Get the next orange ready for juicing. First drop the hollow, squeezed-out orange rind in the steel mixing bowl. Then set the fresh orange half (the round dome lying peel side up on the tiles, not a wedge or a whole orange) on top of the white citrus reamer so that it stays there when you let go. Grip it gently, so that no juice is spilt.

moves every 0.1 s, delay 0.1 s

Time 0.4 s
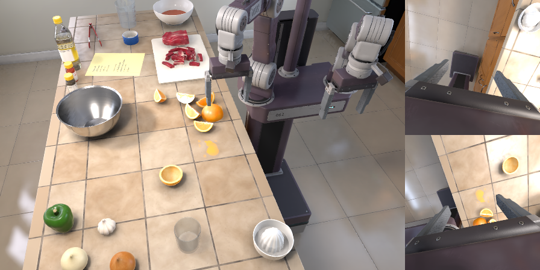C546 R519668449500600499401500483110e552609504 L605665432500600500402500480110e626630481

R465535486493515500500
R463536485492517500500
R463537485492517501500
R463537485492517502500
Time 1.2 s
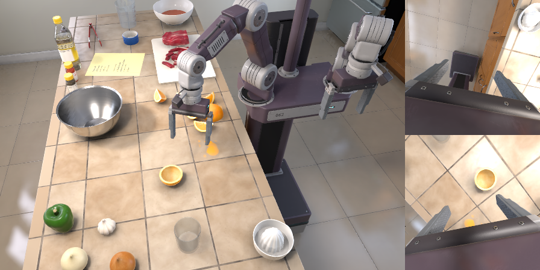C546 R487700436495598480404501529110e537613492 L604665432500600500402500480110e627630481

R470533488494514504500
R476530489494511503500
R484526491496508503500
R491521494
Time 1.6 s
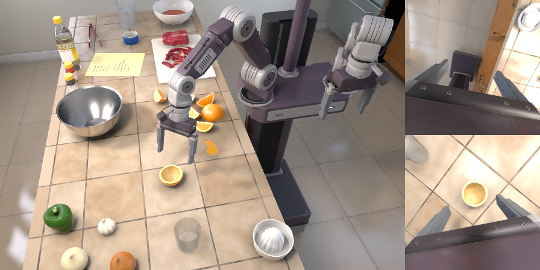C546 R475715431487596474411501546110e528618486 L604665431500600500402500480110e627630481

R496513496
R499505499499501501500
hold
hold
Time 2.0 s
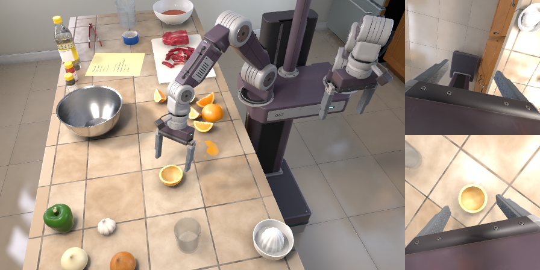C546 R473720429485595473413500549110e524621483 L604665431500600500402500480110e627630481

hold
hold
R501498501
hold
hold
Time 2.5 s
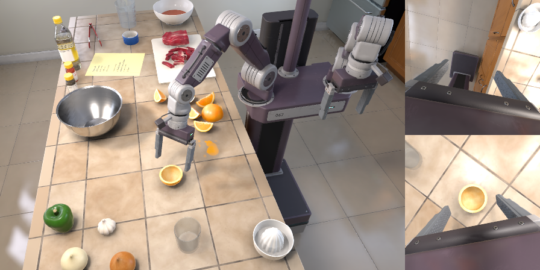C546 R473719429485595473413500549110e525621483 L604665431500600500402500480110e627630481

R501500501
R500507499
R498517496
R496525494 L501500501
R496528493
